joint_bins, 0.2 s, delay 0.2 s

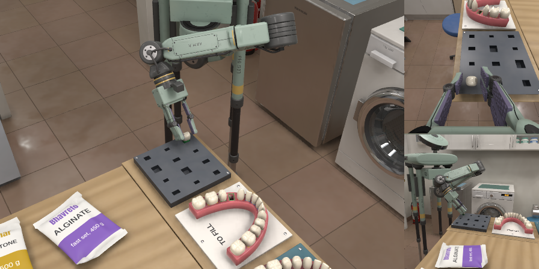R joints -56 120 71 145 91 103 -129, 584 -14 37, 52 42 -74, 63 -78 0, 38. Torso joints 602. Base. Camera 1604 106 933, -75 -5 -66, -8 100 1

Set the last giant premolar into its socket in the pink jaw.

128 128 128 128 128 128 128 0 128 128 128 128
